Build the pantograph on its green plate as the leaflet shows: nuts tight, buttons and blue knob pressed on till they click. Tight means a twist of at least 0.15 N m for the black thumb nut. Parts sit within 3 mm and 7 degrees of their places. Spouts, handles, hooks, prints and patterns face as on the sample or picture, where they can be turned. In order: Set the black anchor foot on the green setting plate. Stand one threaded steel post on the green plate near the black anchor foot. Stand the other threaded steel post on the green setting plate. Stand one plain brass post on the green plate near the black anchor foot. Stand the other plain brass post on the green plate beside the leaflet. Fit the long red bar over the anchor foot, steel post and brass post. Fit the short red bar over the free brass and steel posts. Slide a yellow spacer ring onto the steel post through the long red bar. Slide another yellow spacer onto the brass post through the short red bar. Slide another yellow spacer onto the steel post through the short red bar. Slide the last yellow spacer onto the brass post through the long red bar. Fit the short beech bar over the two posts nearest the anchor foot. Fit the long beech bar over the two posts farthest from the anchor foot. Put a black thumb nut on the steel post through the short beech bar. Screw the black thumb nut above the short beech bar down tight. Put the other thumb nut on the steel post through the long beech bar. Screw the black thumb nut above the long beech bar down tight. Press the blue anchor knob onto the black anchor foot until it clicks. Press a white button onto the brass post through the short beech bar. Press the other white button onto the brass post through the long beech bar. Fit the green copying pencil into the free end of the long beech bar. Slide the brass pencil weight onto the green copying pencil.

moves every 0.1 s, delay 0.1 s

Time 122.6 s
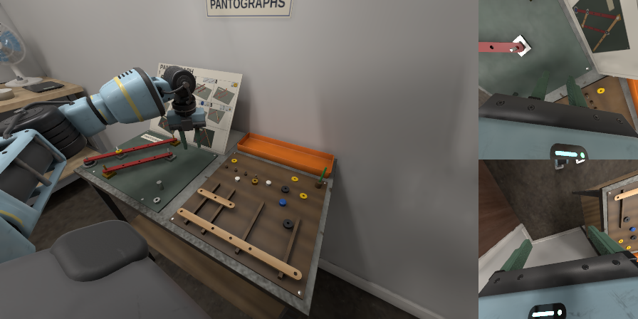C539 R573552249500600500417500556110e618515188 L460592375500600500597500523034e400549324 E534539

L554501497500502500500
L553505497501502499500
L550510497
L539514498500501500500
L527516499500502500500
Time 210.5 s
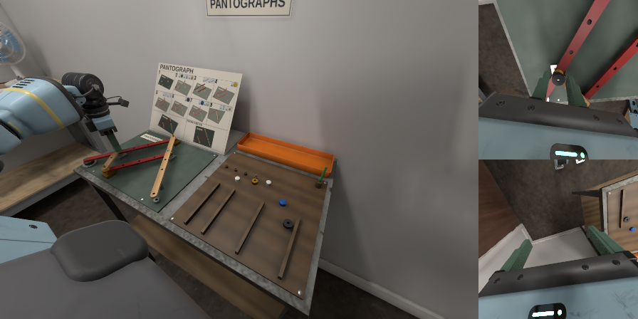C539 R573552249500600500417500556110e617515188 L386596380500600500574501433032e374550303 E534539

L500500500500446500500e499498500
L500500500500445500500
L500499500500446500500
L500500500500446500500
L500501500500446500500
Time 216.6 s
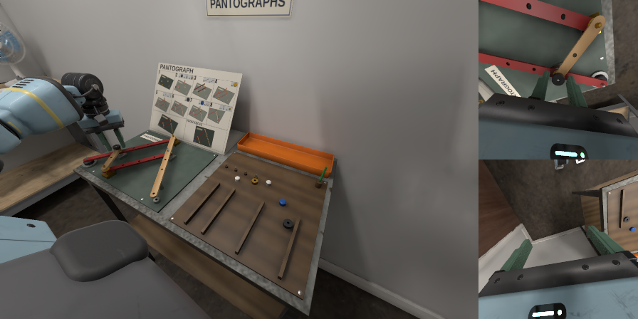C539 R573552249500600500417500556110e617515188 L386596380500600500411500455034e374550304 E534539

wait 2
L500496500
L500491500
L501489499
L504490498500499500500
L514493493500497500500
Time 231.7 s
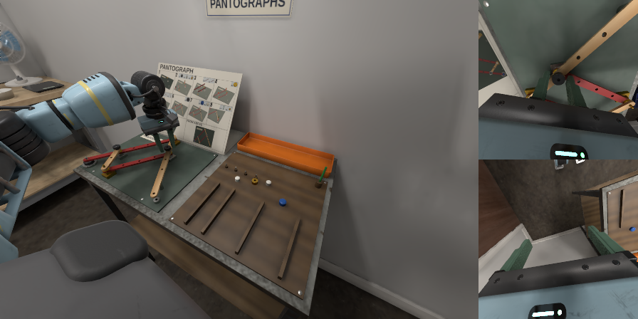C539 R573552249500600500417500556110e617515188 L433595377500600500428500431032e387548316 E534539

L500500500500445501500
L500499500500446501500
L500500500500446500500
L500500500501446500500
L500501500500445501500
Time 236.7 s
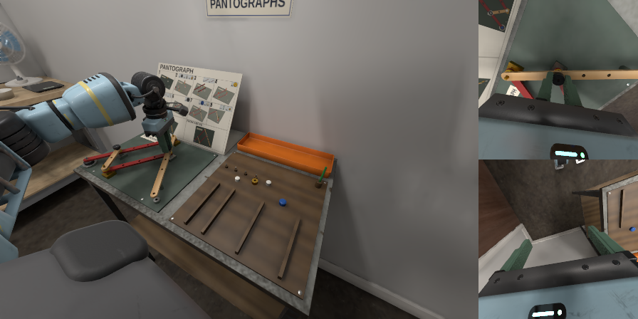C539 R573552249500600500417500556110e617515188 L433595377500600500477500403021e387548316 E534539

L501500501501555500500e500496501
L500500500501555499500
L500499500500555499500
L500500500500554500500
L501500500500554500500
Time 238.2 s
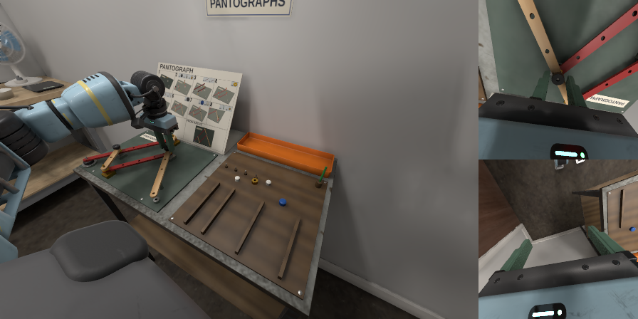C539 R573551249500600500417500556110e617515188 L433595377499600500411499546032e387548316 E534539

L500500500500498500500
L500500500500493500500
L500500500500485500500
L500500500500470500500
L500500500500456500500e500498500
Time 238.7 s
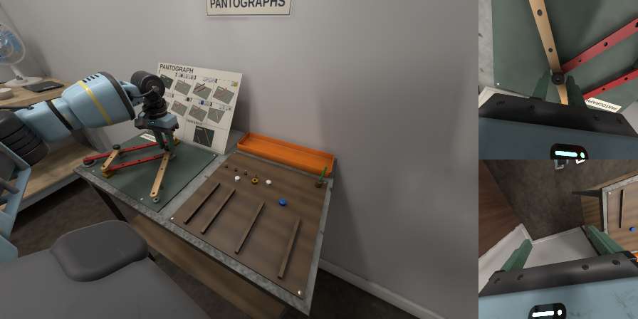C539 R573551249500600500417500556110e617515188 L433595377499600500405499530032e387548316 E534539

L500500500500448500500
L500500500500446500500
L500501500500446500500
L500500500500446500500
L500500500500445500500
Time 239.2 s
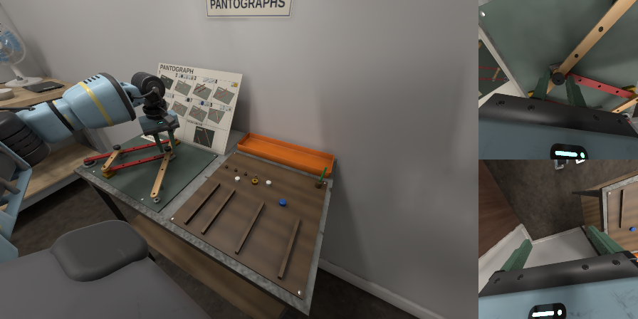C539 R573552249500600500417500556110e618515188 L433596377500600500421500438032e387548316 E534539

L500500500500445500500e500496501
L500500500500445500500
L500499500500445500500
L500500500500446501500
L500500500500445501500
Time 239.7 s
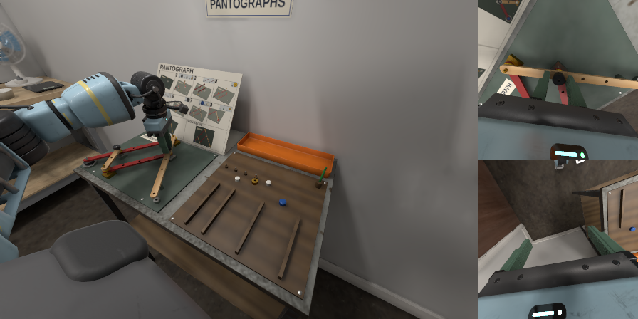C539 R573552249500600500417500556110e618515188 L433595377500600500512500401032e387548316 E534539

L500500500500445500500
L500500500500446500500
L500501500500446500500
L500500500500446500500
L500500500500445501500e500498500
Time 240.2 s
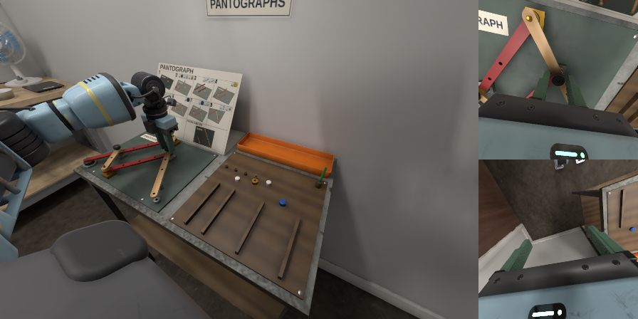C539 R573552249500600500417500556110e618515188 L433596377500600500591500459032e387549316 E534539

L500500500500446501500
L500500500500446500500
L500500500500446500500
L500500500500445501500
L500500500500446501500e500499500
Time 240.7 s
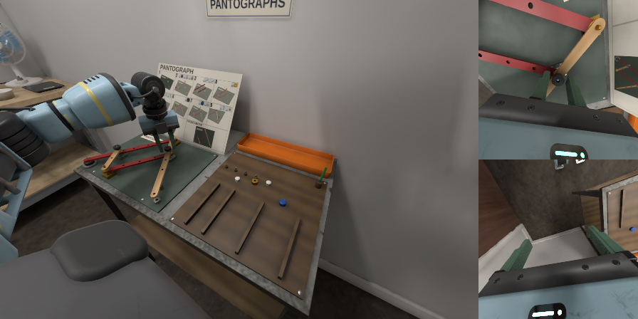C539 R573552249500600500417500556110e618515188 L433596377500600500583500556032e387549316 E534539

L500500500500445500500
L500500500500445500500
L500500500500446500500
L500500500500450501500
L500500500500463501500e500498500
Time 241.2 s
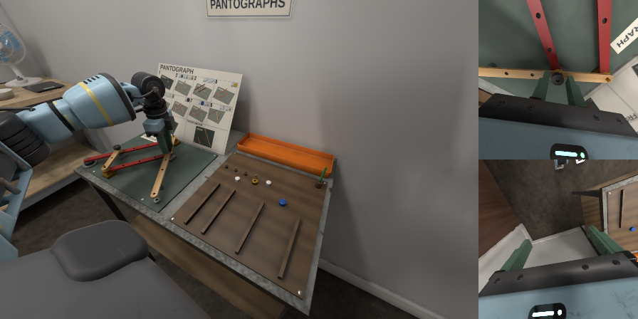C539 R573552249500600500417500556110e618515188 L433596377500600500497500600032e387549316 E534539

L500500500500478500500
L500500500500489500500
hold
hold
L500500500500501500468
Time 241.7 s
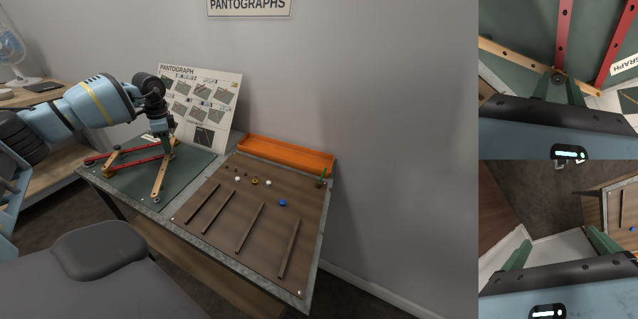C539 R573552249500600500417500556110e618515188 L433596377499600500467500594032e387548316 E534539

hold
hold
hold
L500500500500501500500
L500500500500506500500
L500500500500515500500
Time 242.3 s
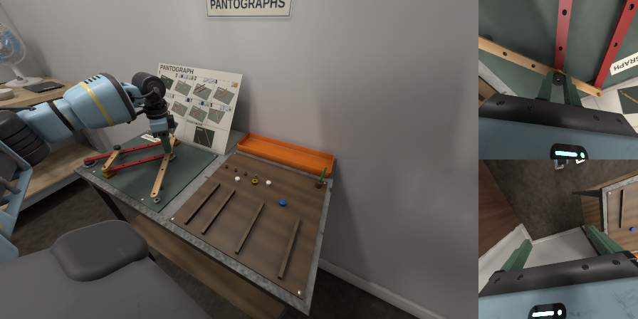C539 R573552249500600500417500556110e618515188 L433596377499600500468500595021e387548316 E534539

L500501500500531499500
L500501500500545499500
L500501500500551500500
L500501500500553500500
L500501500500554500500e500496501
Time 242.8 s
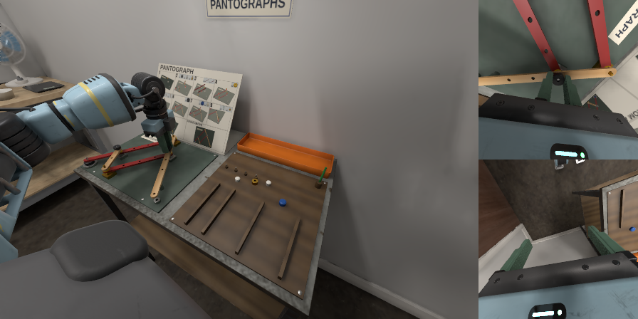C539 R573552249500600500417500556110e618515188 L433596377500600500530500595021e387549316 E534539

L500500500500555500500
L500500500500555500500
L499500500500554500500
L499500500500554500500
L499500500500554500500
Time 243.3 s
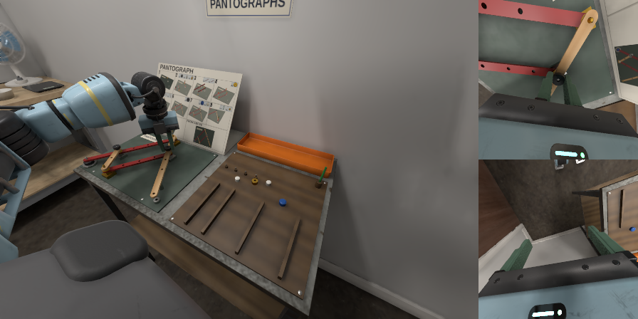C539 R573552249500600500417500556110e617515188 L433596377500600500597500524021e387548316 E534539

L499500500500555500500
L499500500500555500500
L499500500500555500500
L499500501500554500500e500498500
L499500501500555500500
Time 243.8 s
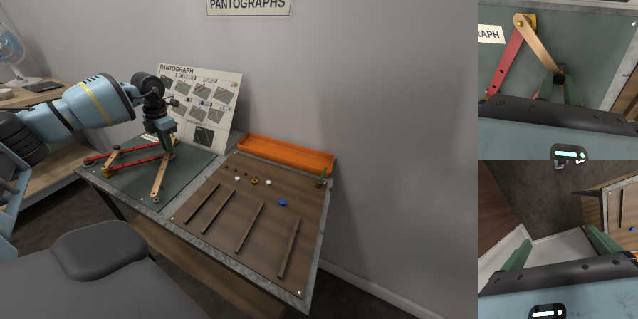C539 R573552249500600500417500556110e617515188 L433596377500600500571500430021e387549316 E534539

L500500501501554500500
L500500501501554500500
L499500501501554500500
L499500501500555500500
L500500501500555500500e500498500
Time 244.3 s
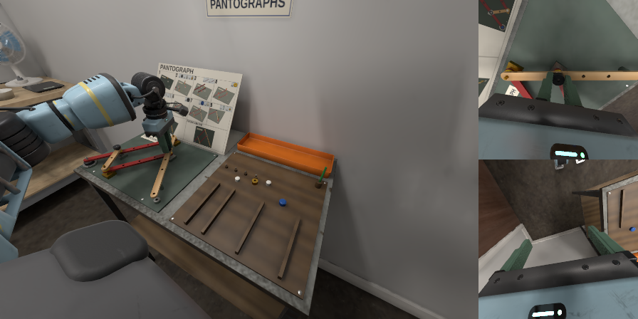C539 R573552249500600500417500556110e617515188 L433596377500600500478500402021e387549316 E534539

L500500501501555500500
L500500501501555500500
L500500501500554500500
L500500501500554499500
L500500501500553499500e499498499
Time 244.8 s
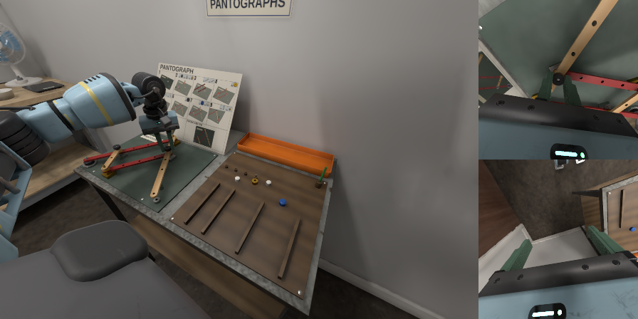C539 R573552249500600500417500556110e618515188 L433596377499600499405499468021e387548316 E534539

L500500500501550499500
L500500500501538500500
L500500500500523500500
L500500501500510500500
hold
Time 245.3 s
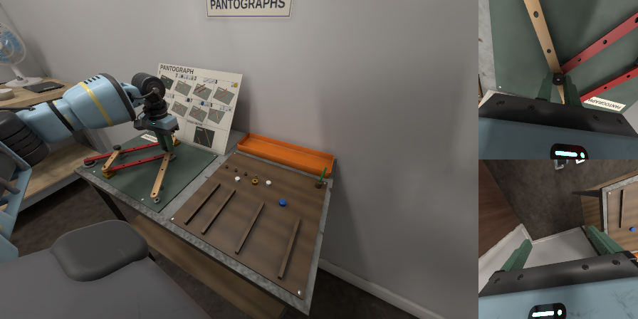C539 R573552249500600500417500556110e618515188 L433596377500600500410500543021e387548316 E534539

hold
L500500500500500500511
hold
hold
hold
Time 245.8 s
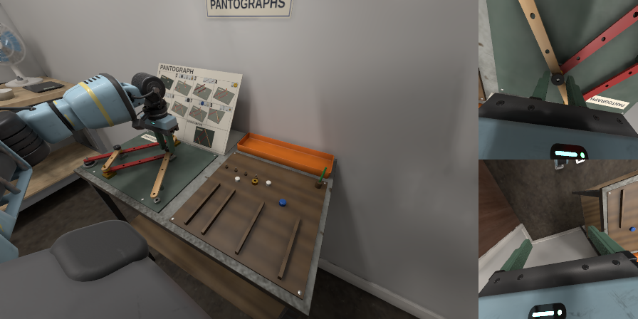C539 R573552249500600500417500556110e618515188 L433596377500600499411500546032e387548316 E534539

L500500500501499500500
L500500500501493500500
L500500500500485500500
L500500500499470500500
L500500500500456500500
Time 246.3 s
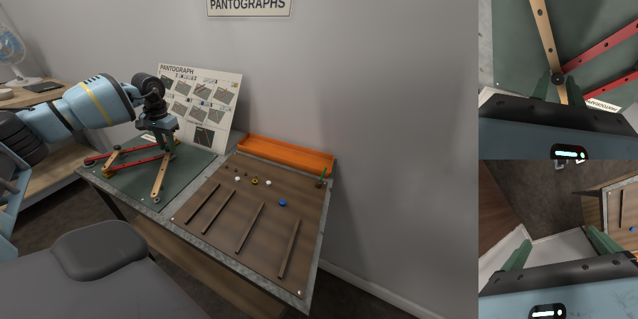C539 R573552249500600500417500556110e618515188 L433596377500600500405500530032e387548316 E534539

L500500500500448501500
L500500500500446501500e500496501
L501500500500445500500
L500499500500445500500
L499500500500446500500
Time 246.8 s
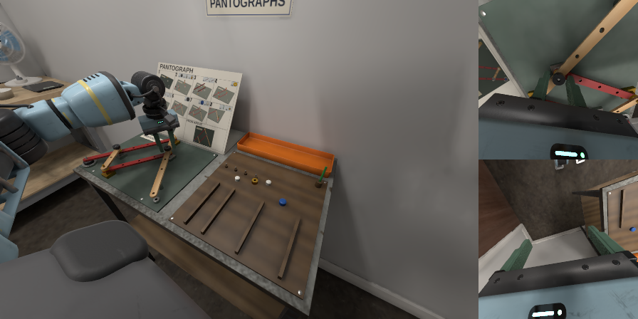C539 R573551249500600500417500556110e617515188 L433595377500600500422500437032e387547316 E534539

L500500500500446500500
L500500500500445500500
L500500500500445501500
L500500500500446501500
L500500500500446500500
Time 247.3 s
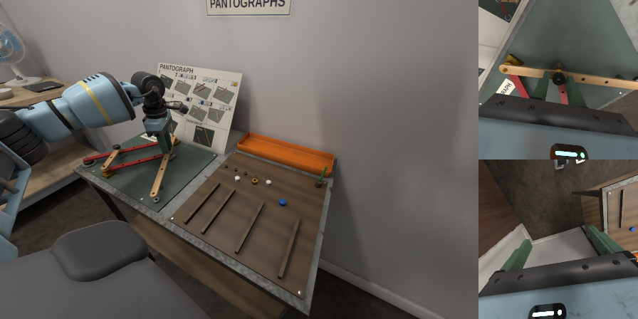C539 R573551249500600500417500556110e617515188 L433595377499600500512500401032e387548316 E534539

L500501500500445500500e499498499
L500500500500445501500
L500500500500445501500
L500501500500446500500
L500500500501446500500
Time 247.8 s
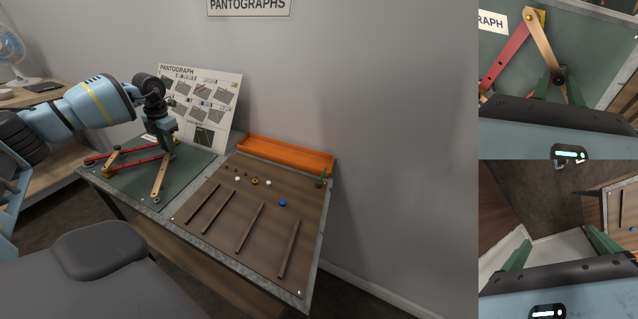C539 R573552249500600500417500556110e618515188 L433596377499600500591500460032e387548316 E534539

L500499500500446501500
L500500500500446501500
L501500500500446500500e500496501
L500500500500446500500
L500499500500445500500
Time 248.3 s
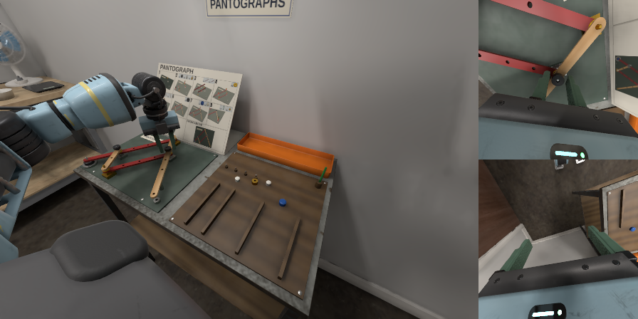C539 R573552249500600500417500556110e617515188 L433596377500600500583500556032e387548316 E534539

L499500500500445501500
L500500500500446501500
L501500500500447500500
L500501500500451500500
L500500500500463500500
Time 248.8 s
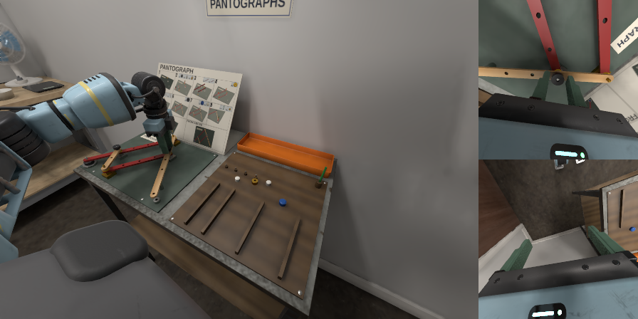C539 R573552249500600500417500556110e617515188 L433596377500600500496500600032e387548316 E534539

L500500500500478500500
L500500500500490500500
hold
hold
L500500500500500500468
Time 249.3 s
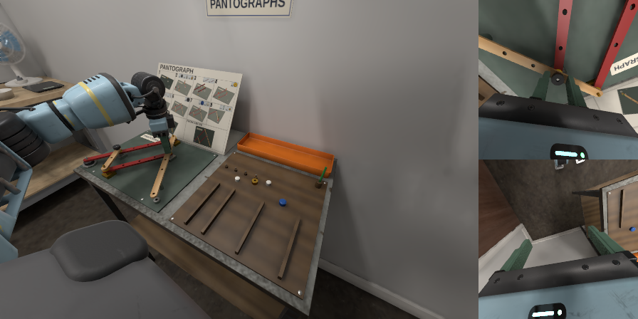C539 R573552249500600500417500556110e617515188 L433596377500600500467500595032e387549316 E534539

hold
hold
hold
L500500500500501500500
L500501500500507500500
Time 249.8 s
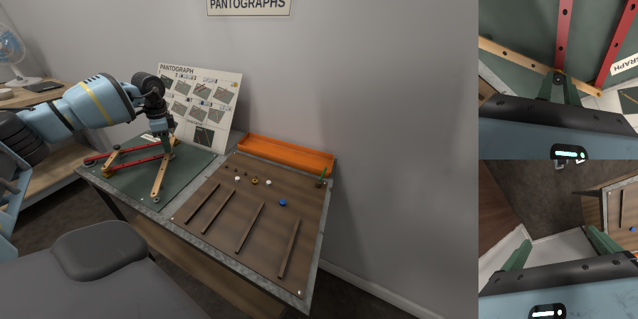C539 R573552249500600500417500556110e617515188 L433596377500600500467500595021e387549316 E534539

L500501500500515500500
L500501500500530500500
L500501500500544500500e500496501
L500501500500552500500
L500501500500554500500
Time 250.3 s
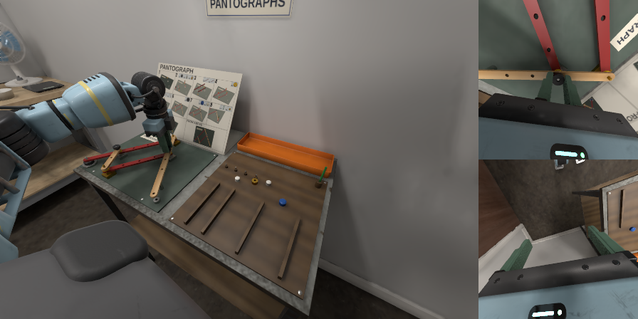C539 R573552249500600500417500556110e617515188 L433595377500600500520500598021e387548316 E534539

L499501500500554500500
L499501500500554500500
L499501500500554500500
L499501500500554500500
L499501500500554500500
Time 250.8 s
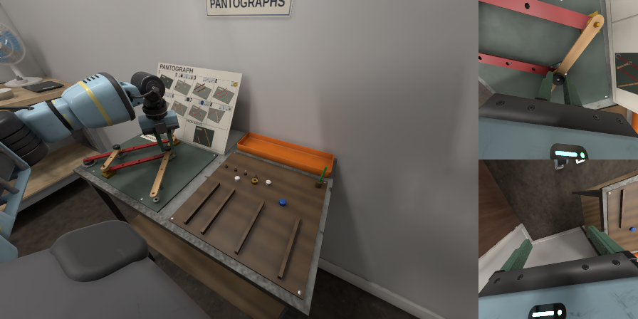C539 R573552249500600500417500556110e617515188 L433595377500600500594500534021e387548316 E534539

L499501501500554500500e500498500
L499501501500554500500
L500501501500555500500
L500501501500554500500
L499501501501554500500
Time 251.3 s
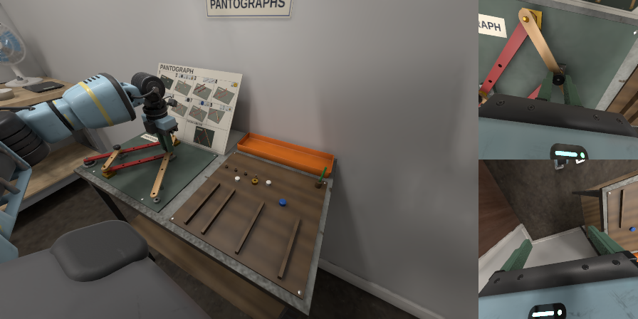C539 R573552249500600500417500556110e617515188 L433596377500600499578500438021e387548316 E534539

L499501501501554500500
L500501501501554500500e500496501
L500500501500555500500
L500500501500554500500
L500500501501555500500
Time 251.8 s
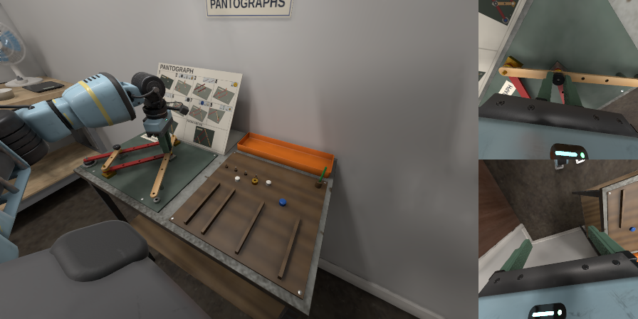C539 R573552249500600500417500556110e617515188 L433596377500600499488499401021e387548316 E534539

L500500501501555499500
L500500501500554499500
L500500501500554500500
L500500501501555500500
L500500501501554499500
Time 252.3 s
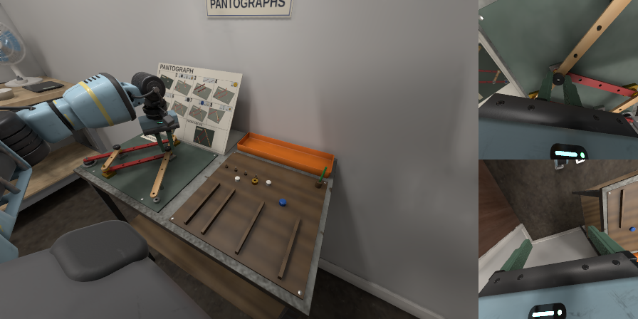C539 R573552249500600500417500556110e617515188 L433596377499600500409499459021e387548316 E534539

L500500501500553499500e500496501
L500500500500550500500
L500500500500537500500
L500500500500523500500
L500500500500510500500
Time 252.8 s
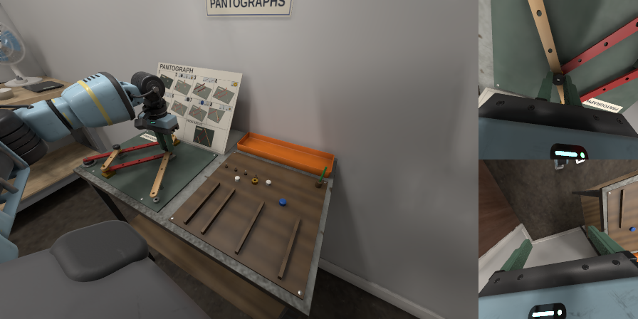C539 R573551249500600500417500556110e617515188 L433595377500600500408500540021e387547316 E534539

L500500500500503500500
hold
hold
L500500500500500500511
hold
hold
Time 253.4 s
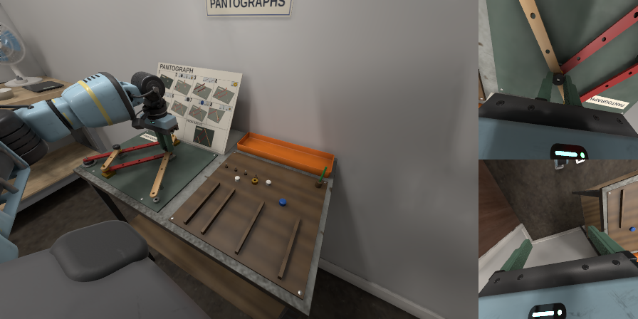C539 R573551249500600500417500556110e617515188 L433595377500600500411500545027e387547316 E534539

hold
L500500500500496500500
L500500500500490500500
L500500500500478500500
L500500500500462500500
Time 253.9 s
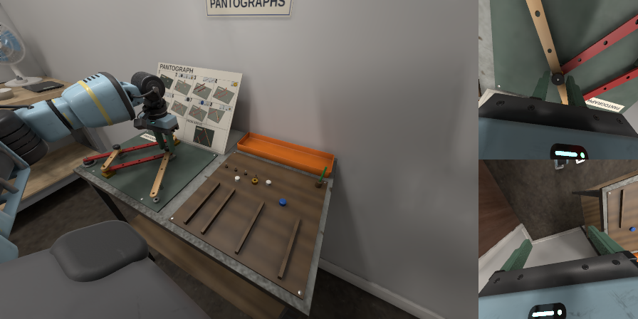C539 R573551249500600500417500556110e617515188 L433595377500600500406500535032e387547316 E534539

L500500500500451500500
L500500500500447501500
L500500500500446501500
L500500500500446500500
L500500500500446500500e499498499
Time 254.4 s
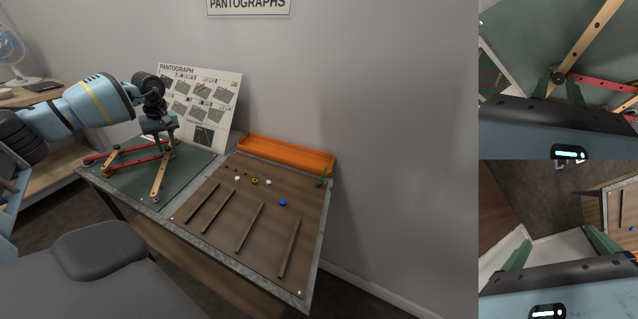C539 R573551249500600500417500556110e617515188 L433595377499600500416499446032e387548316 E534539

L500500500500445500500
L501500500500445500500
L500501500500446501500
L500500500500446501500
L500500500500446500500
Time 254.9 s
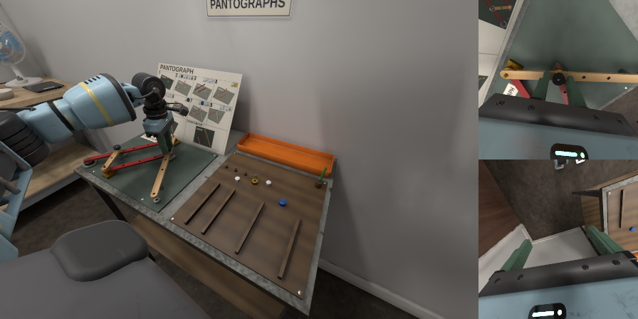C539 R573552249500600500417500556110e618515188 L433596377499600500502500400032e387549316 E534539

L500500500500445500500e499496500
L500500500500445501500
L500499500501446501500
L500500500500445500500
L500500500500445500500
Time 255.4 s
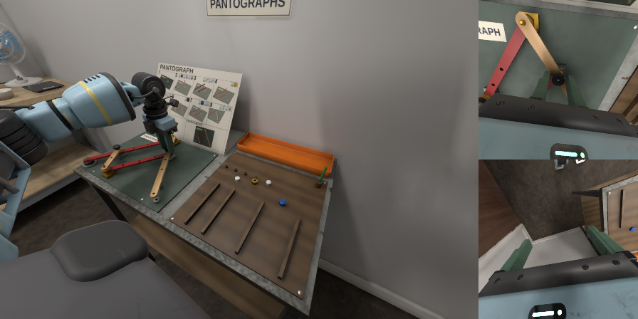C539 R573552249500600500417500556110e617515188 L433596377500600500587501450032e387548316 E534539

L500500500500446501500
L500500500500446501500
L500501500500446500500
L500500500500446500500
L500500500500445500500e500496501
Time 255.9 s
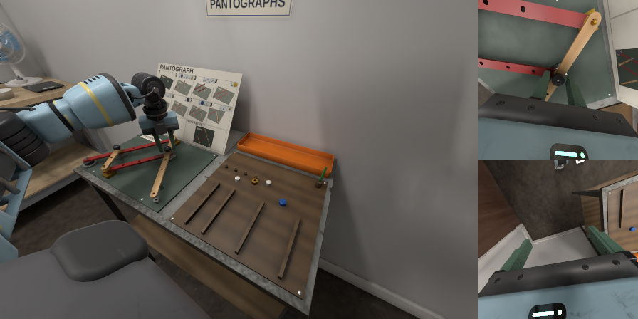C539 R573552249500600500417500556110e617515188 L433596377500600500588500548032e387549316 E534539

L500500500500446501500
L500499500500446501500
L500500500500447500500
L500501500500447500500
L500500500500456500500
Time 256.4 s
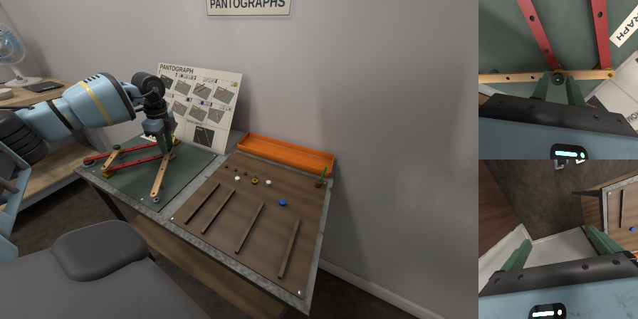C539 R573552249500600500417500556110e617515188 L433596377500600500506500600032e387548316 E534539

L500500500500471500500
L500500500500484500500
L500500500500494500500
hold
hold
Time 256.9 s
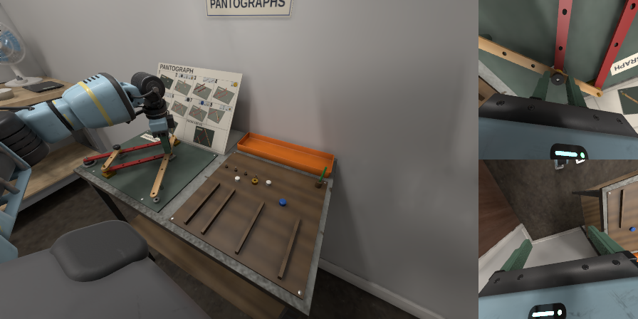C539 R573552249500600500417500556110e617515188 L433596377500600500468500595032e387548316 E534539

L500500500500500500468
hold
hold
hold
L500500500500504500500
L500501500500510500500
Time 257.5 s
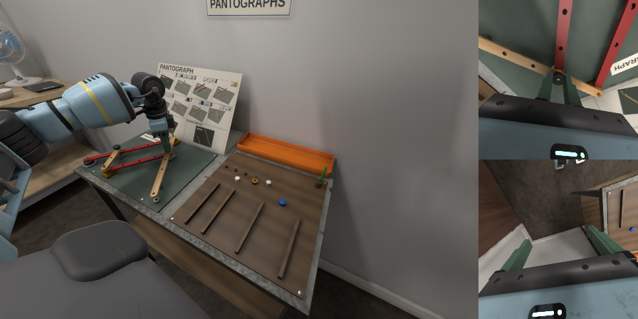C539 R573552249500600500417500556110e617515188 L433596377500600500468500595021e387548316 E534539

L500501500500522500500
L500501500500538500500
L500501500500549500500
L500501500500553500500e500496501
L500501500500553500500
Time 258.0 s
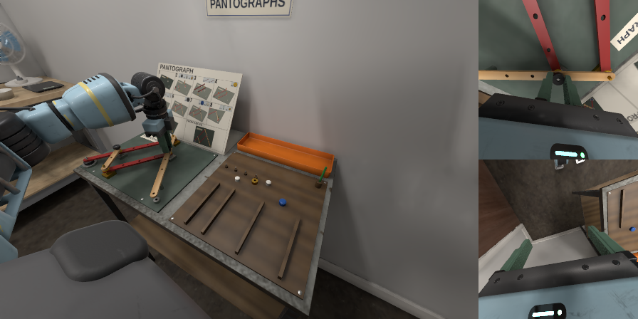C539 R573552249500600500417500556110e617515188 L433596377500600500521500598021e387549316 E534539

L499501500500554500500
L499501500500554500500
L499501500500554500500
L499501501500554500500
L499501501500554500500
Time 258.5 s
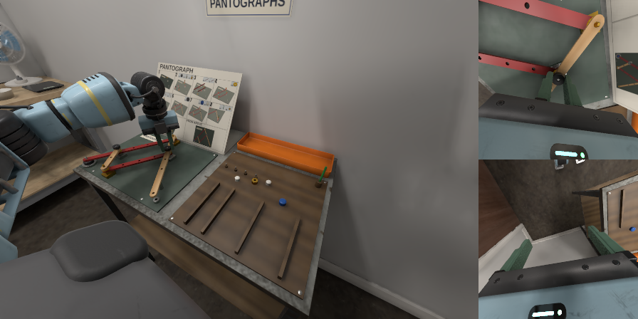C539 R573551249500600500417500556110e617515188 L433595377500600500594500535021e387548316 E534539

L500501501500553500500
L500501501500554500500
L500501501500554500500e500497500
L500501501500554500500
L500501501500554500500
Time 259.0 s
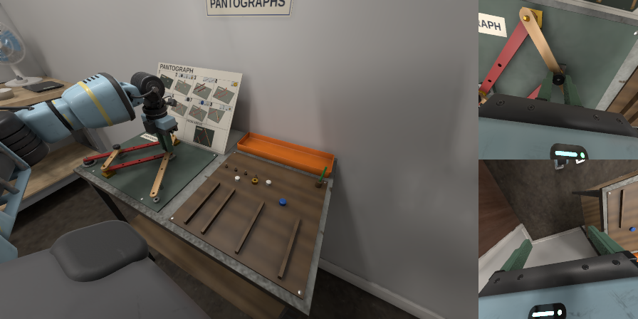C539 R573551249500600500417500556110e617515188 L433596377500600500579500439021e387548316 E534539

L500501501500555500500
L500501501501555500500
L500501501501554500500
L500501501500554500500
L500501501500554500500
